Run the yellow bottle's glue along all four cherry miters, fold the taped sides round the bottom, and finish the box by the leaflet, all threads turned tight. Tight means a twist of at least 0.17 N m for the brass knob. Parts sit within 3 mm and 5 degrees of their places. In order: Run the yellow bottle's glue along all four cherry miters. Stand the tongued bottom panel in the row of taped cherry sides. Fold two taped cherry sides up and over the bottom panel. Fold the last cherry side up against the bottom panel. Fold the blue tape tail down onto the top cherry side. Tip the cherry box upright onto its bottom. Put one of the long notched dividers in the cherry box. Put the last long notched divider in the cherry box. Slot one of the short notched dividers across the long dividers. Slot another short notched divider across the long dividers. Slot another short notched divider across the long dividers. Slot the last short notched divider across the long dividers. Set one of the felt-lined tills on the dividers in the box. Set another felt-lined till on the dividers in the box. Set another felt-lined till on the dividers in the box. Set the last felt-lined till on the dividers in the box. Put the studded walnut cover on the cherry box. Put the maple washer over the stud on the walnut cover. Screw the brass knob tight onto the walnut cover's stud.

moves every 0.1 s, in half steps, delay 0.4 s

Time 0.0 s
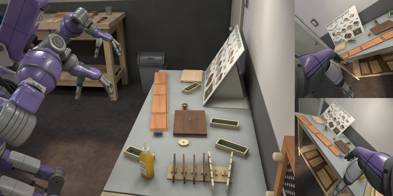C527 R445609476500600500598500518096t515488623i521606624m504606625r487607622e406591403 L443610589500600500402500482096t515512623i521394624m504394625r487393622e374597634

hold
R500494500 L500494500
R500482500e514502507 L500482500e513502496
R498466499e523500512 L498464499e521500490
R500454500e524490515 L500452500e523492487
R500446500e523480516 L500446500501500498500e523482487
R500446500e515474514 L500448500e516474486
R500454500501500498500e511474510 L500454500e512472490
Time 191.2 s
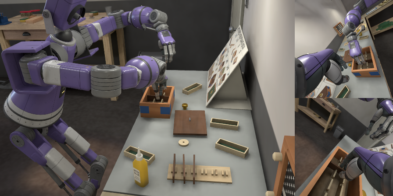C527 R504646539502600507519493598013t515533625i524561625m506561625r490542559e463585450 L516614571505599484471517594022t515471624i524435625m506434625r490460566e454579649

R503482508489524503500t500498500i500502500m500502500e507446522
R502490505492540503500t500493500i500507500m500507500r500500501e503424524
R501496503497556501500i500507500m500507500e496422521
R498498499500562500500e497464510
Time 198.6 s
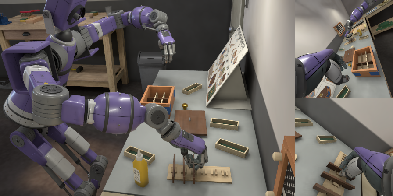C527 R528650424505600500599495484002t515537625i524554626m507555626r490540566e429586417 L516614571505599484471517594022t515471624i524435625m506434625r490460566e454579649

hold
Rr500500497
R499498506500498500500
R492482538500486500500r500501497
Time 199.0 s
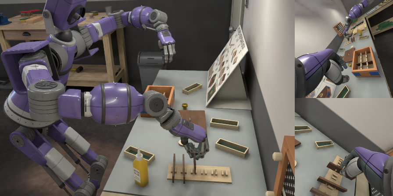C527 R528639424506600500599494484000t515540624i524555626m506556625r490540563e427582417 L516614571505599484471517594022t515471624i524435625m506434625r490460566e454579649

R484466575500474500500e488480496
R479460593500470500500
R478460595502468501500r500501498
R478466599502468501500
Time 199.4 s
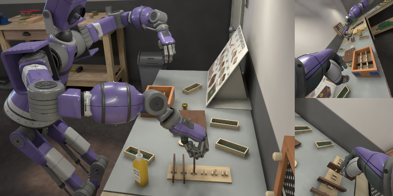C527 R528639424505600500599495485000t515540625i523555626m506555625r490540560e427582417 L516614571505599484471517594022t515471624i524435625m506434625r490460566e454579649

R478474599502468501500
R477482601502468501500t502518493r499501499e512488506
R477488601502468501500e519486507
R478494604502468501500
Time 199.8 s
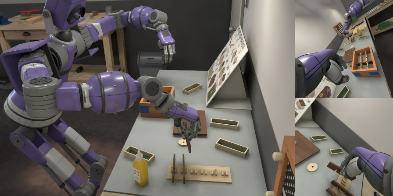C527 R523631442505600501600494505000t515540625i523555626m506555625r490541557e426579416 L516614571505599484471517594022t515471624i524435625m506434625r490460566e454579649

R476502603502468501500
R477498605502468501500
R476502603502468501500
R479500602502468501500e541490526
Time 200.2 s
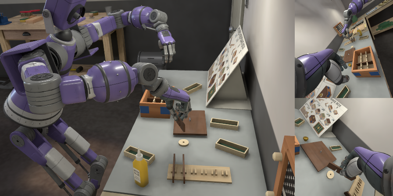C527 R518627463505600503596494528000t515540625i523555626m506555625r489543556e428576418 L516614571505599484471517594022t515471624i524435625m506434625r490460566e454579649

R477500601502468501500
R478500604502468501500
R477502605502468501500
R476500603503470499500
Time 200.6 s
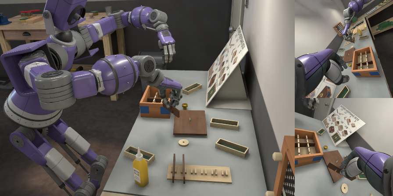C527 R513627485504600504587495549000t515540625i523555626m506555625r489543556e434577421 L516614571505599484471517594022t515471624i524435625m506434625r490460566e454579649

R476500603503470499500e549492545
R477504601500468500500e550496551
R478510595500470500500e550504555
R487522565502480501500
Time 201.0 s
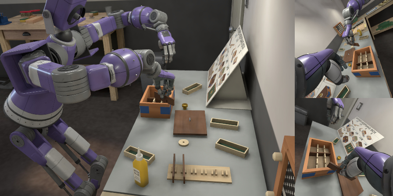C527 R508627506502600505573495568000t515540625i523555626m506555625r489543556e444576428 L516614571505599484471517594022t515471624i524435625m506434625r490460566e454579649

R494534529502492501500
R499522506
hold
R500500500
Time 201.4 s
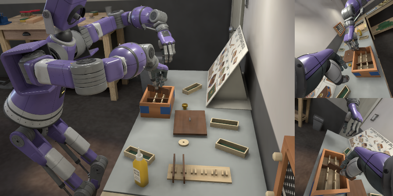C527 R503628527501600506556495583000t515540625i523555626m506555625r489543556e454575439 L516614571505599484471517594022t515471624i524435625m506434625r490460566e454579649

hold
R501502498
R502510496500496500500
R504518497499492502500
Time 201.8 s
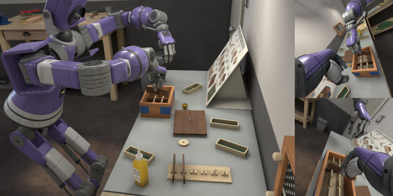C527 R502632531500600507553494585000t515540625i523555626m506555625r489543556e457578441 L516614571505599484471517594022t515471624i524435625m506434625r490460566e454579649

R504520497499482502500
R503518499500472500500
R500516500500466500500
R500516500498464499500
R500518500500470500500
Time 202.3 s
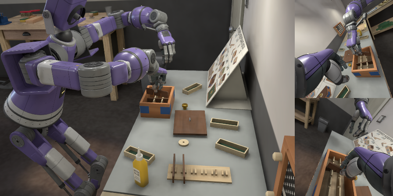C527 R502634531499600506551495586000t515540625i523555626m506555625r489543556e457579441 L516614571505599484471517594022t515471624i524435625m506434625r490460566e454579649

R500518500500480500500e505514507
R500512500
hold
hold
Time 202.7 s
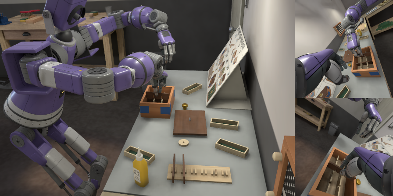C527 R502638531498600505530495595000t515540625i523555626m506555625r489543556e458585443 L516614571505599484471517594022t515471624i524435625m506434625r490460566e454579649

hold
R500502500501498498500
R500506500
R500512500500498500500t501518493m500493497
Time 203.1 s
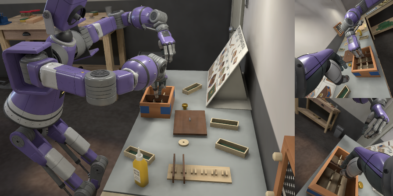C527 R502640531497600505521495598000t515540625i523555626m506555625r489543556e459587444 L516614571505599484471517594022t515471624i524435625m506434625r490460566e454580649

R500516500
R500518500
R500518500t501514495i499492497m500494497
R500516500t500505499i500497499m500498499
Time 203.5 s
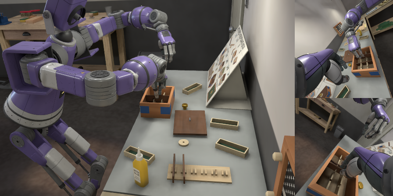C527 R502641531498600506520495598000t515540625i523555626m506555625r489543556e459588444 L516614571505599484471517594022t515471624i524435625m506434625r490460566e454580649

R500514500t500499500i500501500m500501500
Rt500499500i499502500
Rt500498500i499502500m500502500
Ri500503500m500503500
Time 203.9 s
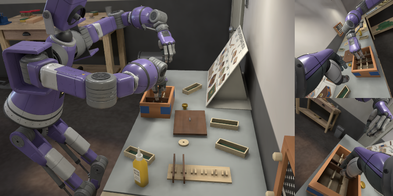C527 R502644531498600506520495598000t515540625i523555626m506556625r489543556e459590444 L516614571505599484471517594022t515471624i524435625m506434625r490460566e454580649

Rt500494499i500505500m500506500r500499502
Rm500504500r500499505
Ri500502500m500502500r501497506
R500498500i501500500r501498507
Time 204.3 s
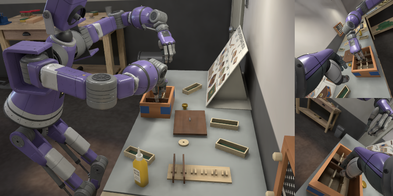C527 R502646531498600505520495598005t514538625i523557626m506557626r489543556e459591444 L516614571505599484471517594022t515471624i524435625m506434625r490460566e454580649

R499490502498504499500t501500500i501500500
R500480504496510498500r500500504
R502476505493514496500
R503476508490522497500t500497500i500503500m500503500
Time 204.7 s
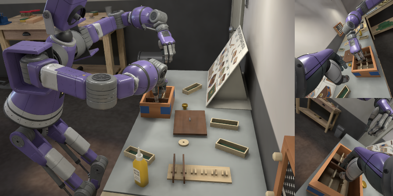C527 R502646531498600505520495598014t514532624i523561626m506562626r490541561e459591444 L516614571505599484471517594022t515471624i524435625m506434625r490460566e454580649

R502486505494544499500t500493500i500507500m500507500
R499496502497564501500e496470495
R498500499500578500500e497506496
R500500500500588500500e505548507
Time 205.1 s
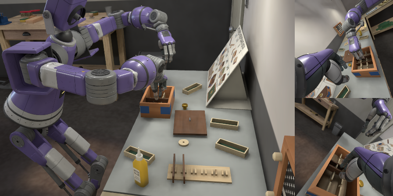C527 R503642532500600502527498596014t515533624i524561626m506562626r490540566e459587444 L516614571505599484471517594022t515471624i524435625m506434625r490460566e454580649

R502500501500600500500
R502498501500608500500
R501500503500608500500
R501502503499574502500
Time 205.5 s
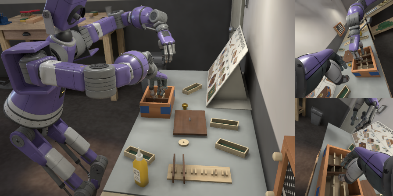C527 R502641532500600499568501573027t515526624i524568626m506568626r490540566e459582444 L516614571505599484471517594022t515471624i524435625m506434625r490460566e454579649

R502506501498532504500
R501510498
R499514497
R498514499
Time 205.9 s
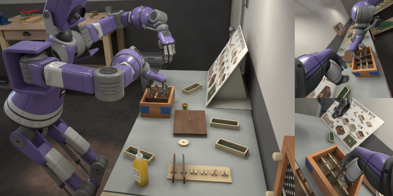C527 R503641532499600500600501509028t515526624i524568626m506569626r490540566e464589453 L516614571505599484471517594022t515471624i524435625m506434625r490460566e454579649

R498516499499500502500
R500516500
R500516500
R500518500
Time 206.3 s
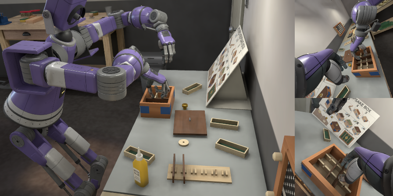C527 R503642532498600500600502502028t515526624i524568626m506568625r490540566e466590457 L516614571505599484471517594022t515471624i524435625m506434625r490460566e454579649

R498516499
R500512500
hold
Rm501502501
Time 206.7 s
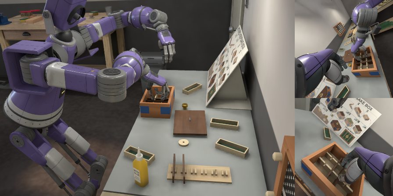C527 R503645532498600500600502502027t515526624i524568626m506567625r490540566e466592457 L516614571505599484471517594022t515471624i524435625m506434625r490460566e454579649

Ri500501500
R498504499t500499501
R498472499m500503501
R499434493t500501500i500498500m500499500e498458490
R506424462500500500500t500506500i500495500m499494500e486452466
R510442424501502498500t500507500e466466435
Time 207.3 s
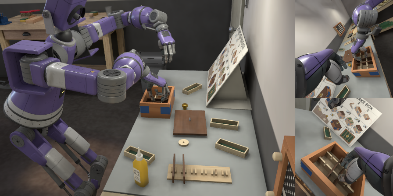C527 R503646532498600500600502502027t515526624i524568625m507567625r490540566e466592457 L516614571505599484471517594022t515471624i524435625m506434625r490460566e454579649

R513462401501502498500i500495500m500495500e453482422
R516472394501504498500t500504499i500498500m500498499e445488420
R515482393501504498500t501510497i499494499m500494498r500500498e438494423
R516486389499504497500t500501500i500499500m500499500r500500501e433496425
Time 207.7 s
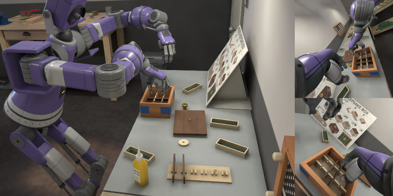C527 R503635529498600500600502502026t515526625i524566625m507567625r490540566e465586454 L516614571505598483471517594022t515471624i524435625m506434625r490460566e454579649

R515492388499502497500r500500501e431500433
R515498388499502497500r500500501e433504443
R516498391500504496500e433506450
R516500391e433508454
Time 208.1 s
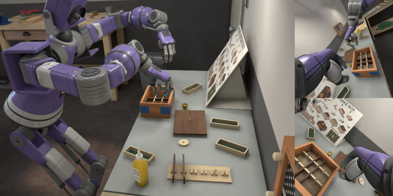C527 R507629507500600501600500499013t516534624i524562625m506561625r490540566e453583437 L516614571505598483471517594022t515471624i524435625m506434625r490460566e454579649

R516500387499504497500e438504463
R516502389499504497500e442502468
R516504391500504496500e449502476
R514510390501504498500
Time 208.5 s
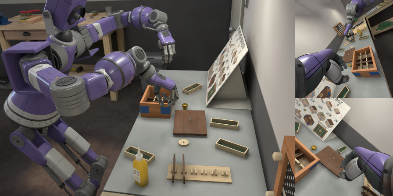C527 R511628481502600501600498497013t515533625i524561625m506561625r490540566e436584421 L516614571505598483471517594022t515471624i524435625m506434625r490460566e454579649

R516512389500504496500
R515528393
R516530396499504497500
R515534397499504497500
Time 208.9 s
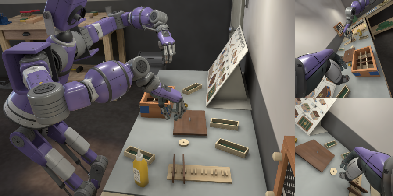C527 R514628461504600500600496495014t515533625i524561625m506561625r490540566e427585417 L516614571505599484471517594022t515471624i524435625m506434625r490460566e454580649

R510544420
R508554441499502497500
R504540471
R503516490
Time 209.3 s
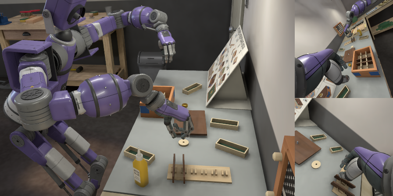C527 R518633438506600501600494493014t515533625i524561625m506561625r490540566e420587414 L516614571505599484471517594022t515471624i524435625m506434625r490460566e454579649

hold
hold
hold
hold
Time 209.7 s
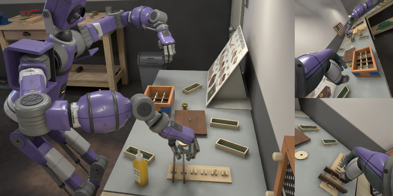C527 R520642425507600501599493491014t515533625i524561625m506561625r490540566e419591414 L516614571505599484471517594022t515471624i524435625m506434625r490460566e454579649

R497516501e498498499
R496530503e498502499
R498530504
R499524502
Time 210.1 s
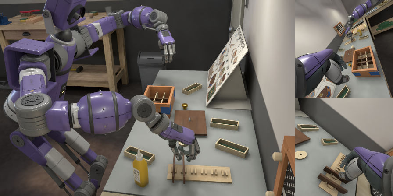C527 R520642425507600500599493491014t515533625i524561625m506561625r490540566e419591414 L516614571505599484471517594022t515471624i524435625m506434625r490460566e454579649

R500522500
R500520500
R500512500
hold
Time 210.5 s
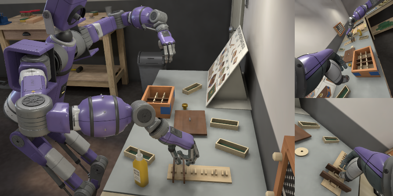C527 R520647425507600500599493491014t515533625i524561625m506561625r490540566e419591413 L516614571505599484471517594022t515471624i524435625m506434625r490460566e454579649

hold
R500500500t500504500i500497500m500497500
Rt500506500i500495500m500495500
Rt500506500i500495500m500495500
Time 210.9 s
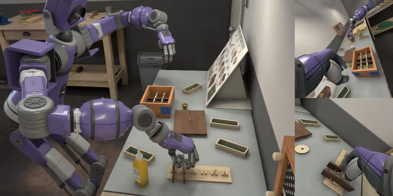C527 R520650425507600500599493491014t515533625i524561625m506561625r490540566e419593414 L516614571505599484471517594022t515471624i524435625m506434625r490460566e454579649

Rt500506500i500495500m500495500
Rt500506500i500495500m500495500
Rt500503499i500499499m500499499
Rt500509497i499496498m500497498r500500499
Rt501515494i498494497m499494496r500500497
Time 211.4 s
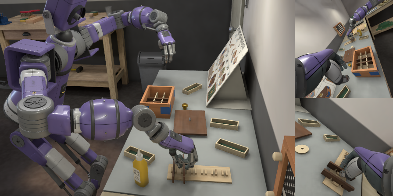C527 R520650425507600500599493491005t515538625i524557626m506557625r490540566e419593414 L516614571505599484471517594022t515471624i524435625m506434625r490460566e454579649

R500498500t502519493i498491497m499492496
R500488500r500500497
R500476500m500491496r500500497
R500452500t502517493i498491496
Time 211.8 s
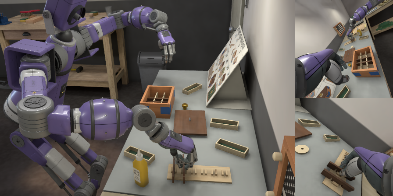C527 R519650425507600500599493491002t515539625i524556625m506556626r490540566e419593414 L516614571505599484471517594022t515471624i524435625m506434625r490460566e454579649

R500436500r500500497
R502452501
Rr500501497
hold
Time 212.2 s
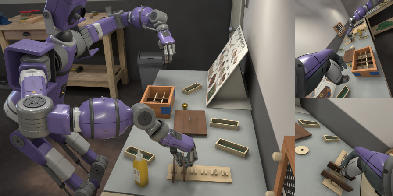C527 R519648425507600500599493491000t515541625i524556626m506556625r490540562e419592414 L516614571505599484471517594022t515471624i524435625m506434625r490460566e454579649

R500500500
R499498506500498500500r500501498
R492494541500486500500
R487490579500474500500e498490499
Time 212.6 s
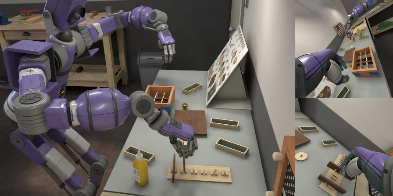C527 R520639425507600500599493491000t515540624i524555625m507555625r490541558e418589413 L516614571505599484471517594022t515471624i524435625m506434625r490460566e454579649

R482488601500468500500i498492497r500501499
R481486603500466500500
R481488603500466500500
R483488604502466501500
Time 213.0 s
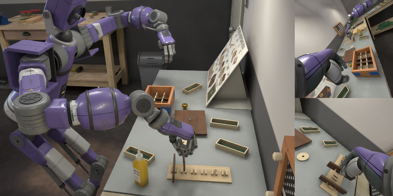C527 R519639428507600501600493495000t515540624i524555625m507555625r490542556e418589413 L516614571505599484471517594022t515471624i524435625m506434625r490460566e454579649

R482488601502466501500
R482488601502464501500
R483488599500466500500e532492512
R484488602500466500500e537490515
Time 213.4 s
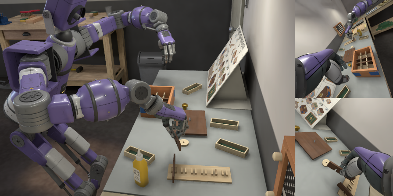C527 R514636452507600502597493522000t515541624i524555625m507555625r490543556e420588414 L516614571505599484471517594022t515471624i524435625m506434625r490460566e454579649

R482486605500466500500
R482488601502466501500
R482486601502466501500
R483488599500466500500
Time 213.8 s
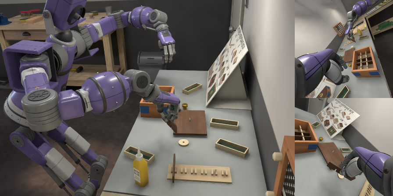C527 R511633471506600504590493543000t515541624i524555625m507555625r490543556e425588416 L516614571505599484471517594022t515471624i524435625m506434625r490460566e454579649

R483486604500466500500e554492535
R483488604500466500500e558490541
R483492604500466500500e558494545
R483500595500468500500
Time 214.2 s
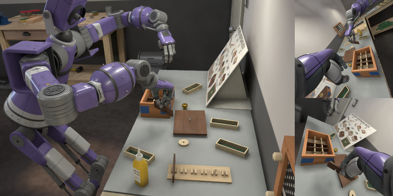C527 R506630495505600505575493566000t515541624i524555625m507555625r490543556e437587422 L516614571505599484471517594022t515471624i524435625m506434625r490460566e454579649

R489514562502478501500
R494528529502490501500
R498522508
R499508502
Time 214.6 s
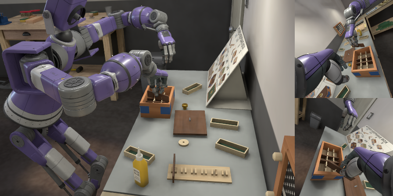C527 R502629514504600505558494581000t515541624i524555625m507555625r490543556e447586429 L516614571505599484471517594022t515471624i524435625m506434625r490460566e454579649

hold
hold
R504506497498500499500
R509514496498498499500
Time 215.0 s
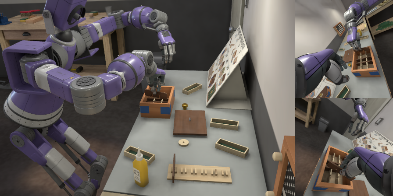C527 R501632523503600506550493587000t515541624i524555625m507555625r490543556e451589434 L516614571505599484471517594022t515471624i524435625m506434625r490460566e454579649

R506518496497492501500
R503518499500488500500t503518493
R502516501500480500500
R502516501500472500500
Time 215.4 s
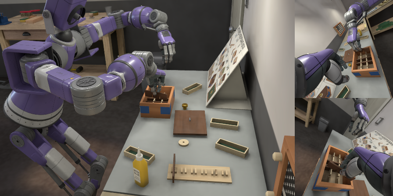C527 R501633523503600506549493587000t515541624i524555625m507555625r490543556e451589434 L516614571505599484471517594022t515471624i524435625m506434625r490460566e454579649

R502516501500468500500
R502514501500470500500
R502516501500476500500
R502516501500486500500
